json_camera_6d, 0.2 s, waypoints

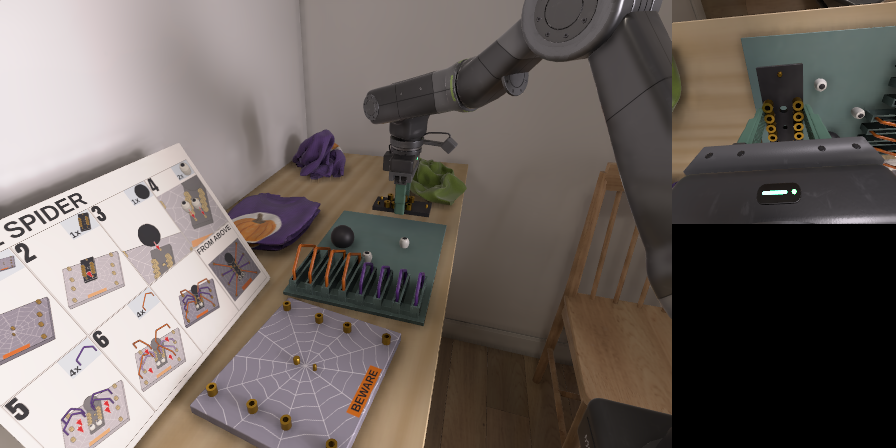R 149 -48 865, 1 87 49, -32 47 -82, 53. Base. Camera 459, -2 -88 -48
{"arm": {"position": [0.149, -0.048, 0.865], "rotation": [0.947, 0.146, -0.286, -0.321, 0.469, -0.823], "gripper": 0.053}, "base": [0.000, 0.000, 0.000]}

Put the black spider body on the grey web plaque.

{"arm": {"position": [0.098, -0.052, 0.771], "rotation": [0.932, -0.111, 0.344, 0.314, 0.721, -0.618], "gripper": 0.039}, "base": [0.000, 0.000, 0.000]}
